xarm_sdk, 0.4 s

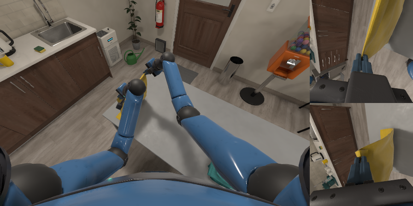R 738 59 1163, 38 56 -74, -42 -61 -68, 4. L 537 196 1164, 36 54 -76, -43 -63 -65, 4. Base. Head 0 56. Camera 102 0 1740, 56 0 -83, 0 -100 0
right.set_servo_cartesian([738.4, 58.8, 1163.0, -137.5, 0.2, -34.3])
right.set_gripper_position(32)
left.set_servo_cartesian([537.0, 196.3, 1163.6, -139.7, -0.1, -34.1])
left.set_gripper_position(38)
base.move(0.0, 0.0, 0.0)
head.move(0.0, 56.0)

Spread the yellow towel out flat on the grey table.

right.set_servo_cartesian([713.9, 23.0, 1130.5, -143.1, 0.3, -34.3])
right.set_gripper_position(2)
left.set_servo_cartesian([512.1, 159.8, 1130.6, -143.5, 0.0, -34.1])
left.set_gripper_position(12)
base.move(0.0, 0.1, 0.0)
head.move(-0.1, 56.0)
